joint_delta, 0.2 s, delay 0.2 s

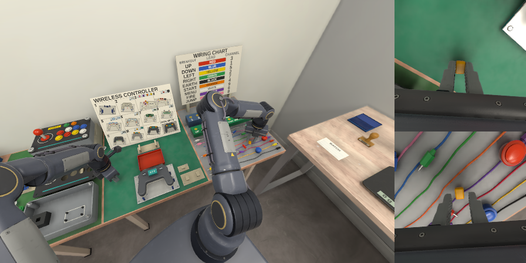R joints 19 62 -85 85 -113 -68 132, 282 -628 839, 0 0 -100, -81 -58 0, 27. L joints -13 55 -2 86 -26 46 -42, 527 90 829, 1 0 -100, -96 -29 -1, 15. Torso joints 515. Base. Camera 37 -48 1526, 53 -40 -75, -60 -80 0

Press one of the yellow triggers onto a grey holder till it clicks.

L458461527528491536475492 B500500500
